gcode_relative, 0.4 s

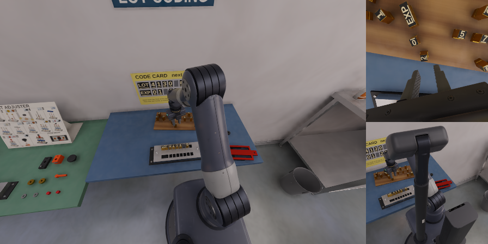R 534 132 81, -1 0 -100, 35 -94 -1, 30. Base. Head -6 50. Camera 18 146 713, 63 -7 -77, -11 -99 0

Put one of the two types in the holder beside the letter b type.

G91 G1 X17.2 Y6.8 Z-2.6 A-0.3 B-0.1 C-8.2 S30.1
